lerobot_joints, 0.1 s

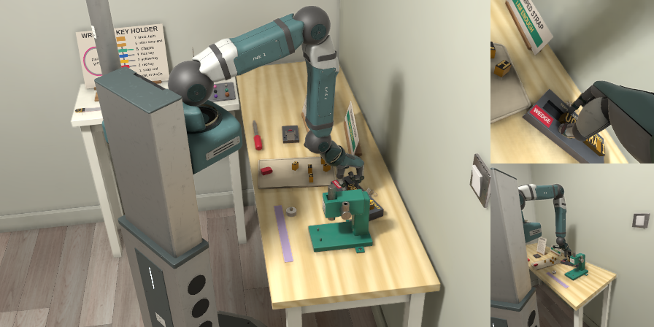R joints 23 69 114 -41 -4, 493 -167 45, 0 -5 -100, 94 -33 1, 15, tips 15 25 125, 15 68 126, 7 43 69. Torso joints 817. Base. Camera -763 -1200 1275, 52 64 -57, 74 -67 -7
{"j1.pos": 22.7, "j2.pos": 68.8, "j3.pos": 114.3, "j4.pos": -40.9, "j5.pos": -4.5, "grip.pos": 16, "thumb_x.pos": 15.4, "thumb_y.pos": 25.4, "thumb_z.pos": 124.8, "index_x.pos": 15.4, "index_y.pos": 67.6, "index_z.pos": 125.8, "middle_x.pos": 6.7, "middle_y.pos": 43.4, "middle_z.pos": 69.5, "t1.pos": 816.9, "forward.pos": 0.0, "left.pos": 0.0, "turn_left.pos": 0.0}

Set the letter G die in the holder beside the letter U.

{"j1.pos": 22.7, "j2.pos": 68.9, "j3.pos": 114.3, "j4.pos": -40.9, "j5.pos": -4.5, "grip.pos": 16, "thumb_x.pos": 15.7, "thumb_y.pos": 25.5, "thumb_z.pos": 124.8, "index_x.pos": 15.3, "index_y.pos": 67.4, "index_z.pos": 125.8, "middle_x.pos": 6.7, "middle_y.pos": 42.4, "middle_z.pos": 72.5, "t1.pos": 817.0, "forward.pos": 0.2, "left.pos": 0.0, "turn_left.pos": 0.0}
